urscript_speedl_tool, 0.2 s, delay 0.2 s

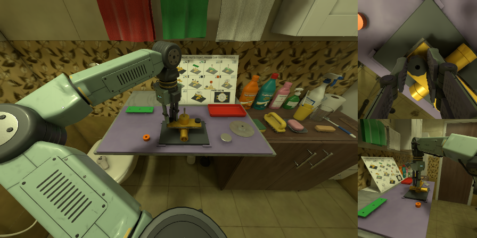R -37 331 398, 0 100 0, 71 0 70, 25. Base. Camera 438, 0 65 76, 100 0 0

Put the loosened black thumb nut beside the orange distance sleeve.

speedl(in_tool([0.000, 0.000, -0.006, -0.01, 0.00, -2.16]), a=5)
rq_move(234)
set_base([0.000, 0.000, 0.00])
